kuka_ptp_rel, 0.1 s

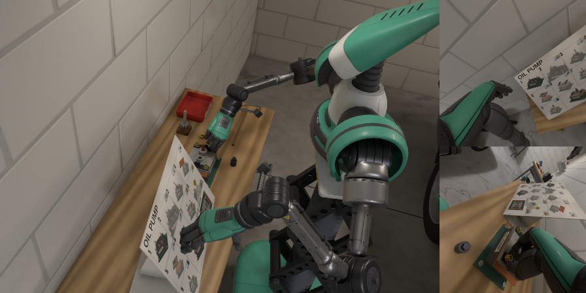R joints 20 53 -39 118 66 -55 -49, 407 -132 85, 31 -4 -95, 11 99 0, 1, tips 13 34 123, 17 56 124, 6 44 70, -10 40 62, -21 40 56. L joints 2 57 41 118 66 -101 4, 372 465 342, 0 0 -100, -100 0 0, 96, tips 15 12 123, 21 -106 124, 4 -106 125, -13 -107 122, -28 -104 102. Torso joints 370. Base. Camera 390 1023 1132, 0 -74 -67, -99 -9 11

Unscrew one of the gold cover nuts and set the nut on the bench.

R: PTP_REL {A1 3.66, A2 -2.23, A3 -1.29, A4 -5.21, A5 7.07, A6 -6.84, A7 -13.47}
R: GRIP(0.4)
R: SET_middle({middle_x 0.0, middle_y 0.1, middle_z -1.2})
